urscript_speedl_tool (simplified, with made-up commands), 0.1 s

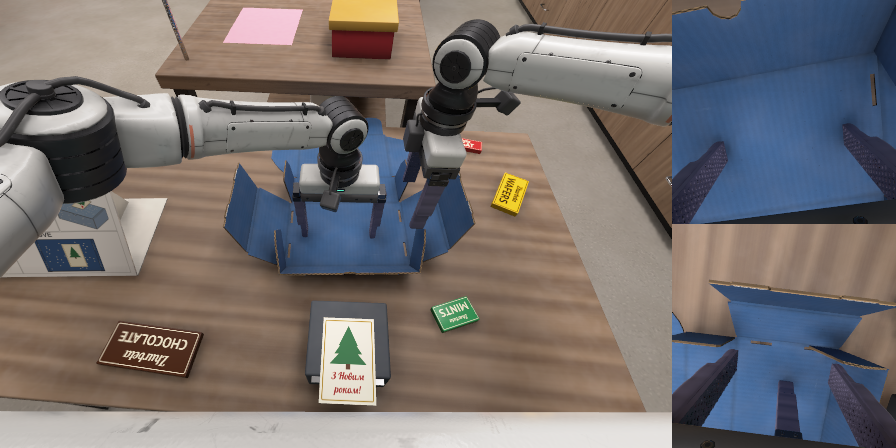R 144 446 373, -4 100 0, -1 0 -100, 100. L 6 536 362, 0 100 0, -100 0 2, 127. Base. Head 0 55. Camera 550, 0 82 58, 100 0 0

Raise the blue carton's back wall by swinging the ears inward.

right: speedl(in_tool([0.000, -0.149, -0.005, 0.00, 0.00, 0.00]), a=5)
right: rq_move(32)
left: speedl(in_tool([0.000, 0.000, 0.000, 0.00, 0.00, 0.00]), a=5)
left: rq_move(0)
set_base([0.000, 0.000, 0.00])
set_head([0.00, 0.00])
